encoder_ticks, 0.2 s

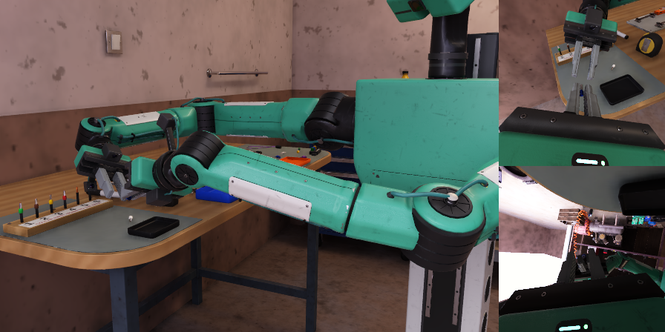R joints -37 88 35 94 -29 65 -102, 530 -486 946, 37 83 -42, -91 23 -34, 22. L joints 74 -19 -69 60 -89 43 -52, 540 -431 956, -7 -91 -41, -92 22 -33, 9. Torso joints 504. Camera 1104 266 1179, -79 -59 -19, -60 80 0
1623,3045,2450,3113,1723,2793,883,22,2885,1832,1261,2736,1039,2542,1459,9,504

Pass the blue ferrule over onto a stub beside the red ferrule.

1624,3046,2451,3114,1723,2792,884,22,2886,1826,1266,2724,1045,2547,1435,7,504
